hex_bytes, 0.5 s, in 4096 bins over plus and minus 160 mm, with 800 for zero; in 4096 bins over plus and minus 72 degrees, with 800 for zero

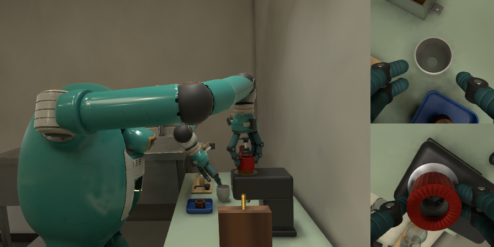R 177 229 850, 0 100 1, 86 0 51, 46, tips 0 -31 145, 12 32 147, -12 32 146. L 96 362 1068, 49 85 19, 36 0 -93, 53, tips 0 36 145, 12 -34 146, -12 -35 147. Base. Camera 460, -1 12 99, 100 6 0

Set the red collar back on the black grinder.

7FF8038507FA8017FEBF4800800800800800800800800800800800800800800800934800800800800800800800800800800800800
